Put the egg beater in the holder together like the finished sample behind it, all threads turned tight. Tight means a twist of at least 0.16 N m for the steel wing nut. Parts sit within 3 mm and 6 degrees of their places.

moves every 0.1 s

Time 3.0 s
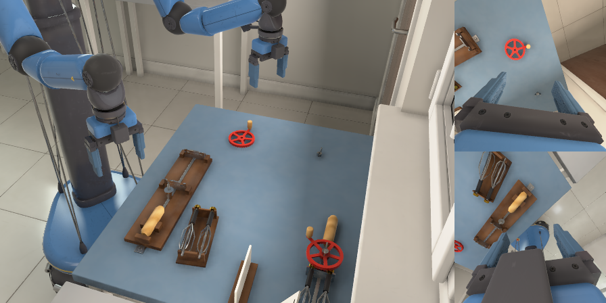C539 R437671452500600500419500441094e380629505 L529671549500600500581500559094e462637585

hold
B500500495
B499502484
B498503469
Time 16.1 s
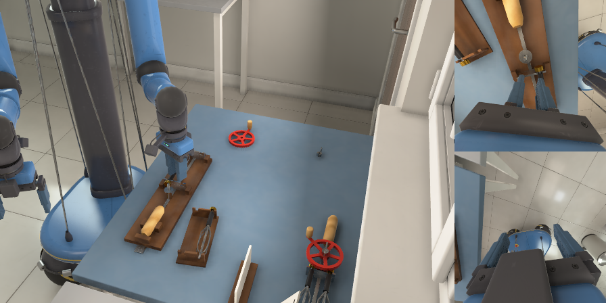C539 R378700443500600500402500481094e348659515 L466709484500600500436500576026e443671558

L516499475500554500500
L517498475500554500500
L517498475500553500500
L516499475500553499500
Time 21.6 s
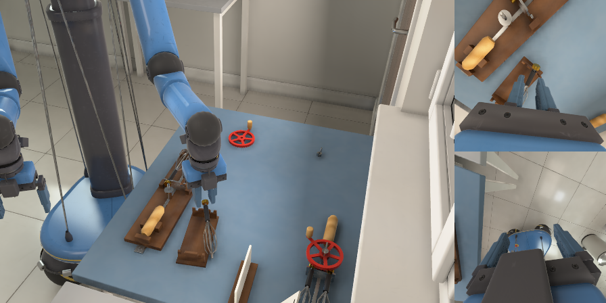C539 R378700443500600500402500481094e349659515 L485704454497599510595500530026e458647522

L504506488508515502500
L502504494504508500500
hold
hold
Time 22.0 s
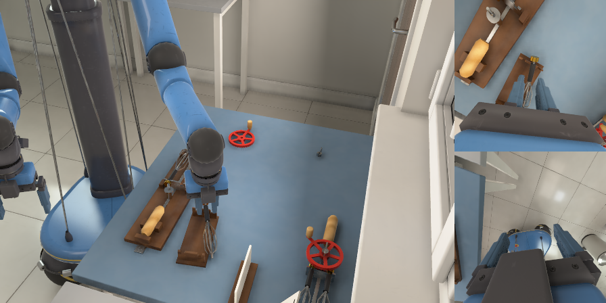C539 R378700443500600500402500481094e349659515 L486706450498598518599500516026e460638514

hold
L501510500502500501500
L501519501504500501500
L500520502503500500500
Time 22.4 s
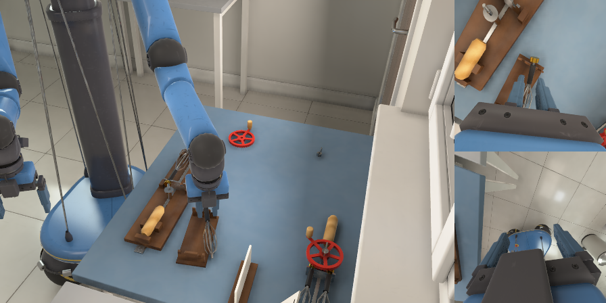C539 R378700443500600500402500481094e349659515 L486710451497598521599500516026e461633511

L499519503500500499474
L500513503499500500500
L500504502501500501500
L500499501
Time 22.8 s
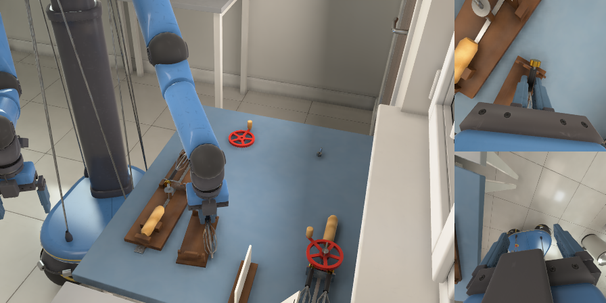C539 R378700443500600500402500481094e348659515 L486716452496597522599500516012e463627508

hold
hold
L500499500e501494497
Le501494497
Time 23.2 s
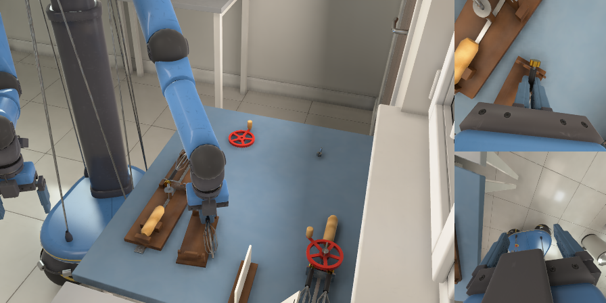C539 R378700443500600500402500481094e348658515 L486716452496597522599500516011e463625507

hold
hold
L500492500
L500484501
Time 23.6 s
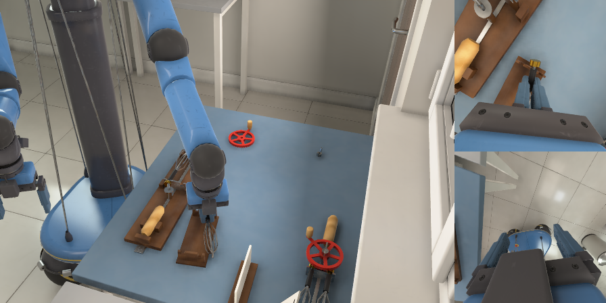C539 R378700443500600500402500481094e348658515 L486714452496597522599500516011e462628509

L498482504500498500500
L496484509499487500500
L493488513498475500500
L492493516497467499500
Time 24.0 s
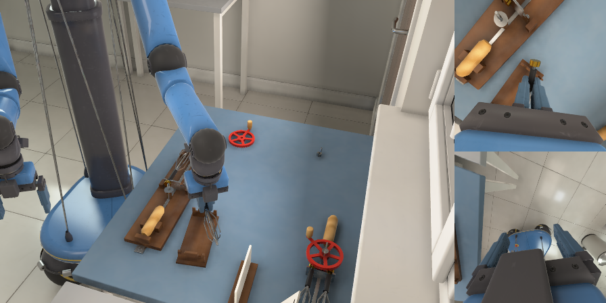C539 R378700443500600500402500481094e349658515 L484707455493598519594500534011e460642518

L492496517497463499500
L491498518497462499500
L491498518498461498500
L492499519498461498500
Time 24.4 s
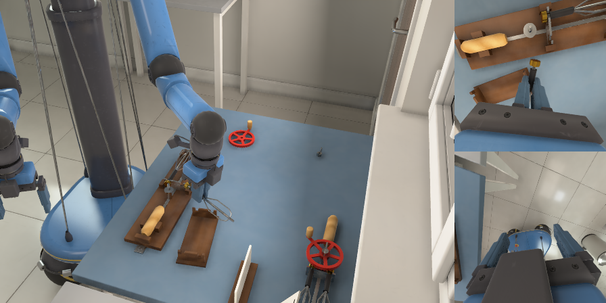C539 R378700443500600500402500481094e349658515 L481706462488599509560501580011e457655531

L493499519498462498500
L492499519499462497500
L493498519500462497500
L493499519500462497500
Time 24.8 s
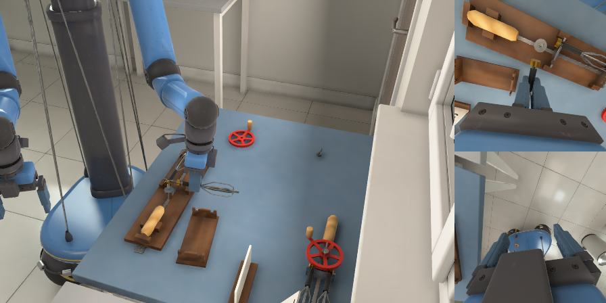C539 R378700443500600500402500481094e349658515 L477705471490599499506501600011e452663543

L493499519501462497500
L493499519501462497500
L493498519502461497500
L493498520502461498500
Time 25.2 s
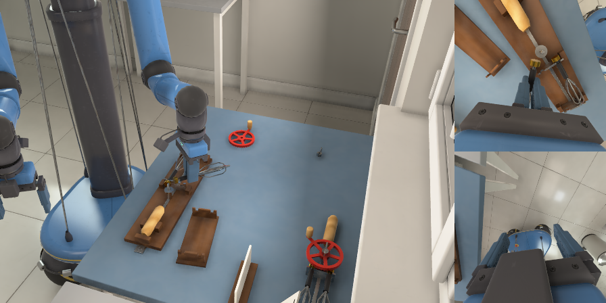C539 R378700443500600500402500481094e349658515 L474705479496600496449501586011e447668553

L493499520502462498500
L493500520501462498500
L494501518500464498500
L496506513502474500500
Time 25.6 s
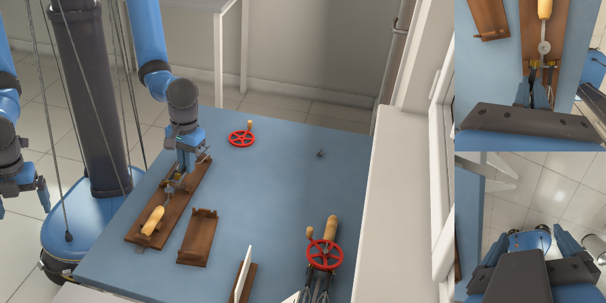C539 R378700443500600500402500481094e349658515 L471705488501600497410502544011e443671561

L497510508504486501500
L498509504503494501500
L499506501
L500504501
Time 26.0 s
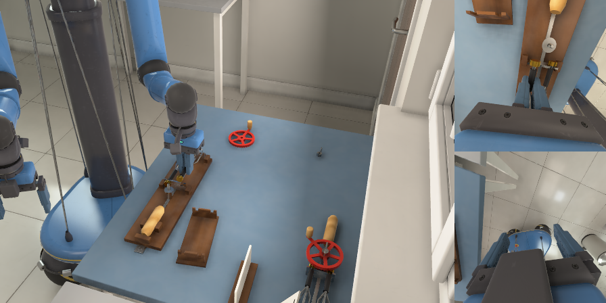C539 R378700443500600500402500481094e348658515 L471709490500600500405500532011e443671562

L500502501
hold
hold
L501503499
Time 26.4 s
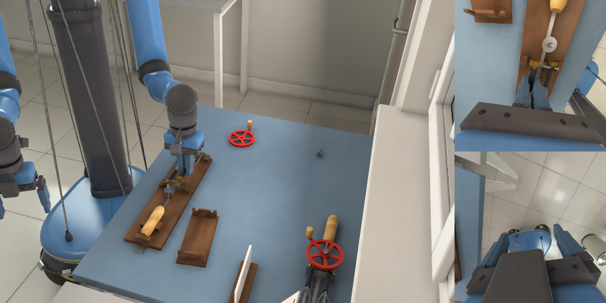C539 R378700443500600500402500481094e348658515 L471709490500600500405500532011e443671562

L501506500
L500509500
L500510500
L500509500
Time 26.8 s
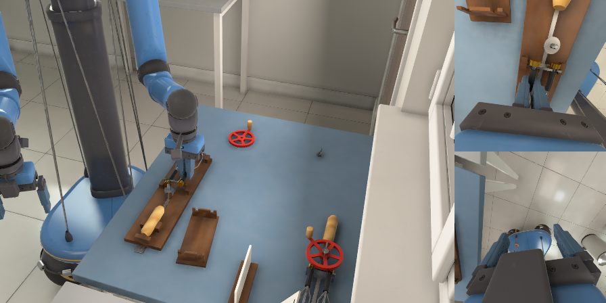C539 R378700443500600500402500481094e348658515 L471713490500600500405500532011e443672563

L500507500
L500506501500499499500
hold
hold
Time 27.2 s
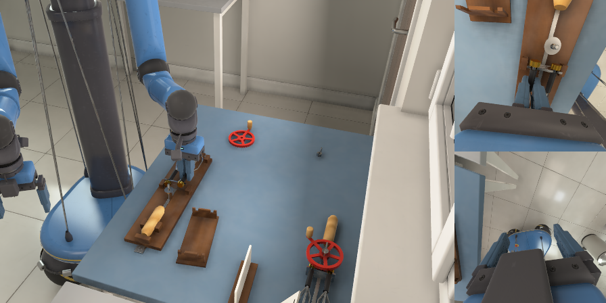C539 R378700443500600500402500481094e348658515 L471714490501600499405501532011e442672564

hold
L500497501
L500491501
L500486500
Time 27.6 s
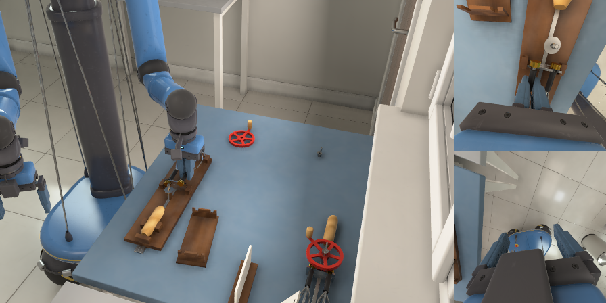C539 R378700443500600500402500481094e348658515 L471713490501600500405501532011e442672563

L500487500
L500492500
hold
hold
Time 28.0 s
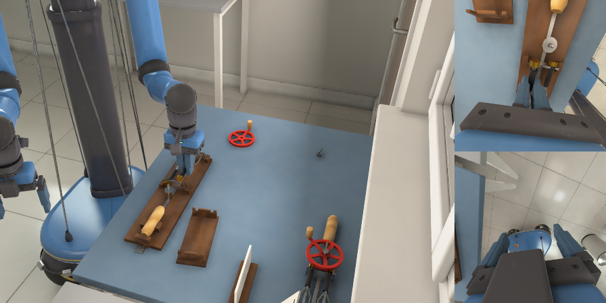C539 R378700443500600500402500481094e349658515 L471709490501600500405501532011e443671562

hold
L500503500500500501500
L500507500
L500510500
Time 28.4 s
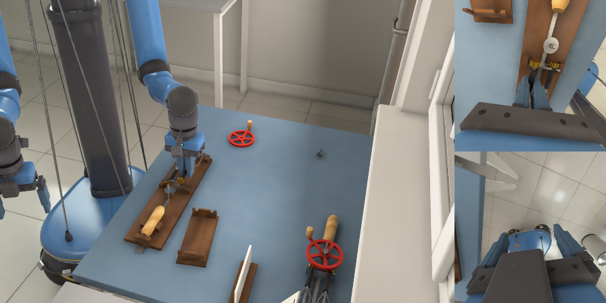C539 R378700443500600500402500481094e349658515 L471711490500600500405500532011e443672562

L500511501
L500509501
L500507500
L500504500
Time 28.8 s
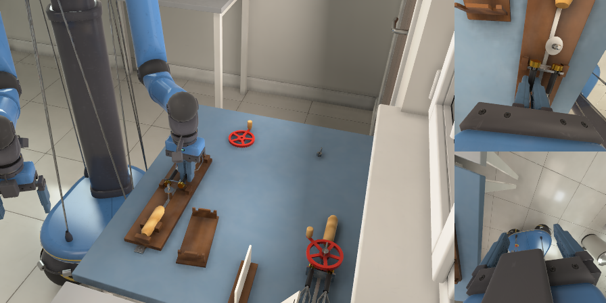C539 R378700443500600500402500481094e348658515 L471715490500600500405500532011e443672563

hold
hold
L500501500500500500515
hold
hold
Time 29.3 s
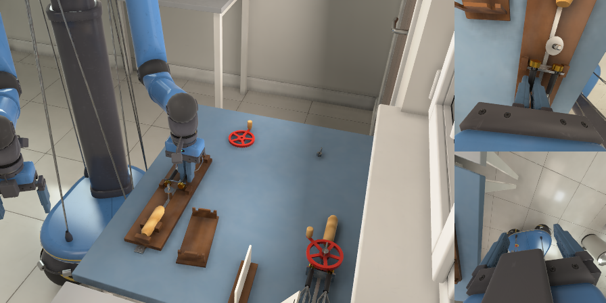C539 R378700443500600500402500481094e348658515 L471715490500600501405500532011e443672563

hold
hold
hold
L500499500
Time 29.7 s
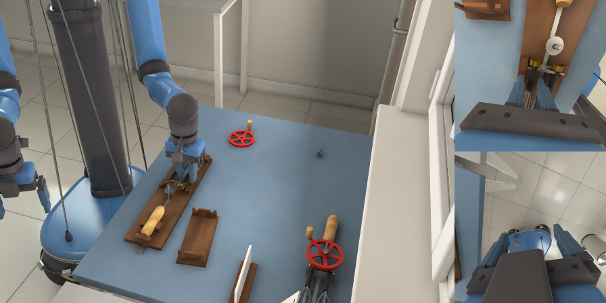C539 R378700443500600500402500481094e348658515 L471715490500600501405500532026e443672563

hold
hold
L500488500499500500500
L502477503498499500540
L511475515496495499540
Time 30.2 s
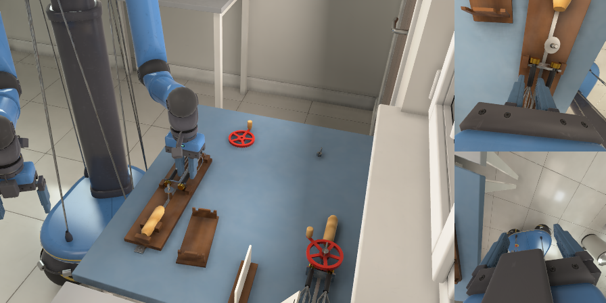C539 R378700443500600500402500481094e348658515 L471710490500600499405500531026e443672563

L521480529495490498540
L529491541497486498540
L535501548500483500540
L537506551501482501536
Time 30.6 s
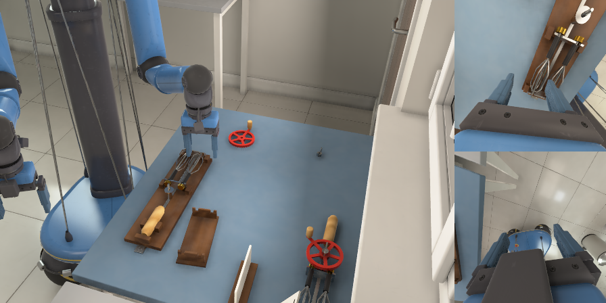C539 R378700443500600500402500481094e348658515 L483705507503600494401503511073e441674573

L537507551502482500500
L536506551502482500500
L536506551502482501500
L534506550502483501500
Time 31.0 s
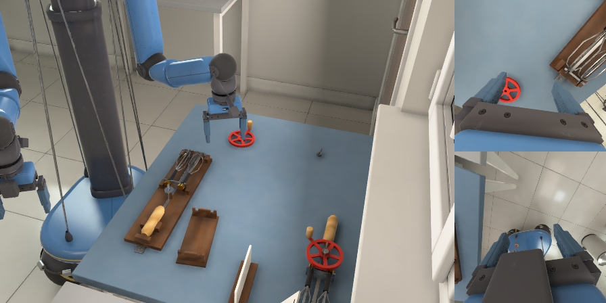C539 R378700443500600500402500481094e348658515 L499708529502600496401501484094e439674579

L531506545503485502500
L523506533503489502500
L515506521502493501500
L507504510
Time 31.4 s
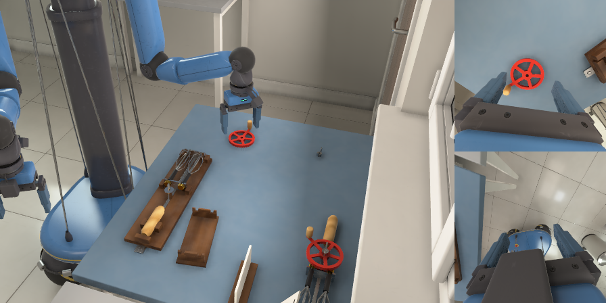C539 R378700443500600500402500481094e348658515 L510711544499600499406499467094e442674580

L502501503501499500500
hold
hold
L501511500500500499500
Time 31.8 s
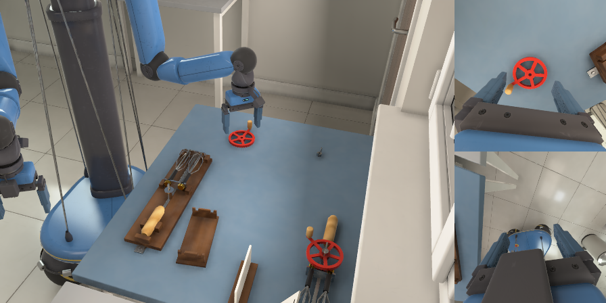C539 R378700443500600500402500481094e348658515 L510711545499600500406499466094e442674579

L501522499
L500524499
L500520500
L500511501
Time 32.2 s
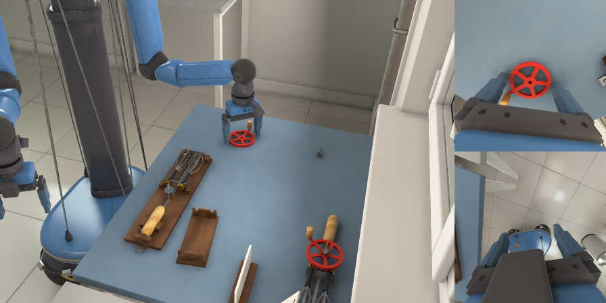C539 R378700443500600500402500481094e348658515 L511721544500600500406500466094e440674580

hold
hold
L500499500500500500460
L500500500500500500460
L500500500500500500460
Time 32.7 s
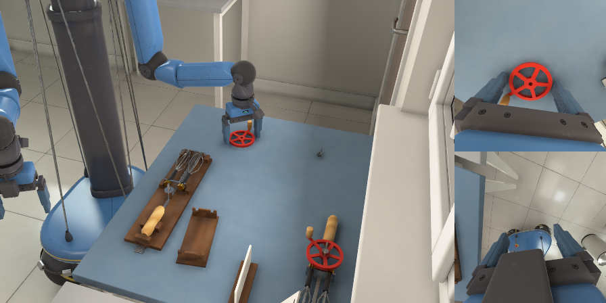C539 R378700443500600500402500481094e348658515 L511721545500600500406500466092e440674580

L500500500500500500460
L500499500500500500490
L500499500500500500490
L500500500500500500490
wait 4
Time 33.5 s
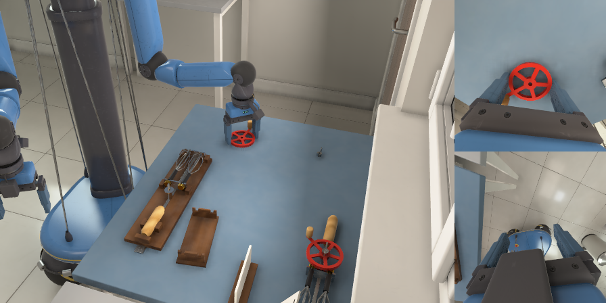C539 R378700443500600500402500481094e348658515 L511721544500600500406500466083e440674580

L499487499
L496475496500501500500
L486474480500507500500
L474478463500513499500
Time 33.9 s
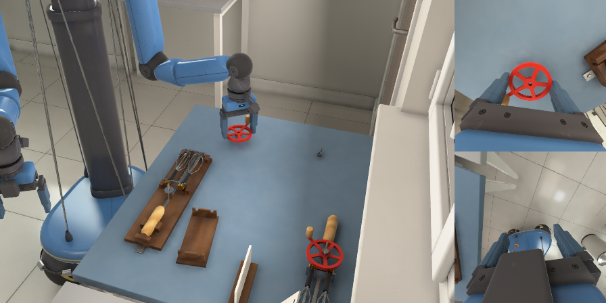C539 R378700443500600500402500481094e349658515 L506712538501600500404501473083e440674580

L466483452499517498500
L462487448498519499500
L462489447497519499500
L463490446497519499500
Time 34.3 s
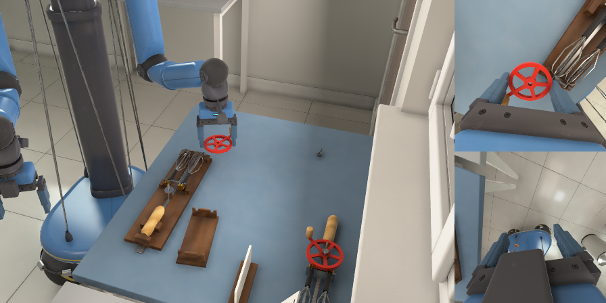C539 R378700443500600500402500481094e349658515 L490707516504600497400504501083e440674577

L462490446497519499500
L461489446497519499500
L462489446498519500500
L462489446499519500500
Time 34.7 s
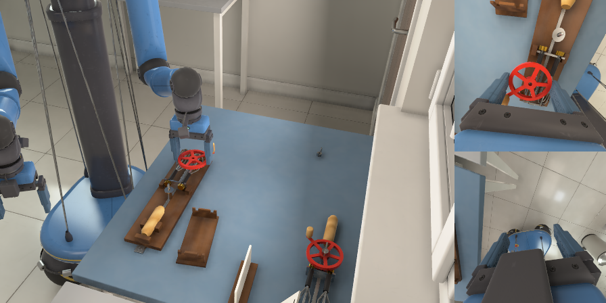C539 R378700443500600500402500481094e349658515 L473702492504600494405505530083e442672567

L463490448499518500500
L466491453500516501500
L476499467503512502500
L487508483505507502500
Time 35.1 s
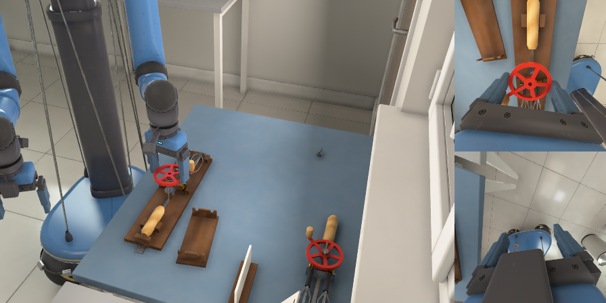C539 R378700443500600500402500481094e349658515 L461701475501600497413503549083e442668551

L495509494504503501500
L498505498502501500500
L500503500501500500500
L500502501
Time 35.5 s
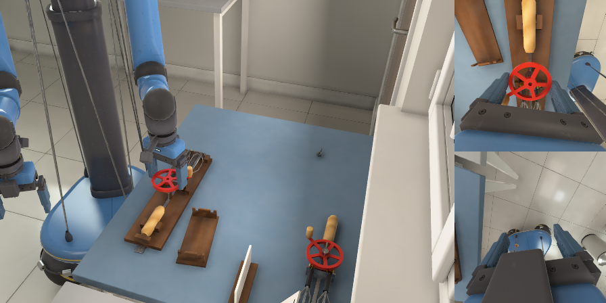C539 R378700443500600500402500481094e348658515 L460703474500600500414500550083e443667549

L500501500
hold
hold
hold
L500501501
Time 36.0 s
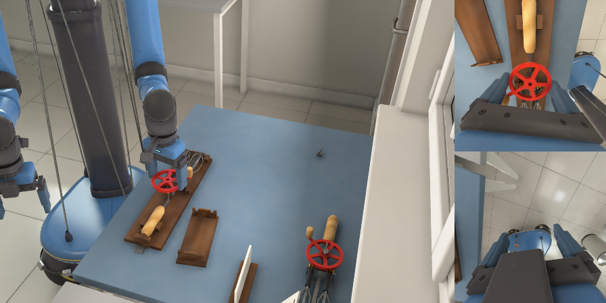C539 R378700443500600500402500481094e348658515 L460704474501600500414500550083e443667549

L501503501499500501500
L501505501
L500506501
L500507500
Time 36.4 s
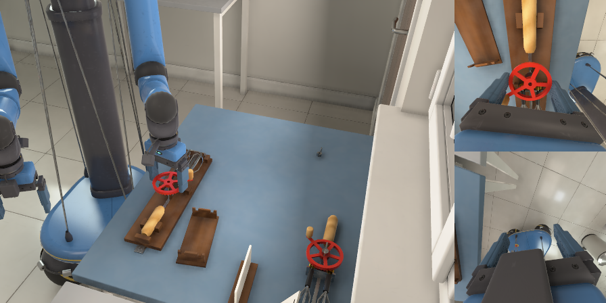C539 R378700443500600500402500481094e348658515 L460706474500600499414500550083e443668550

L500508500
L500509500
L500510500
hold
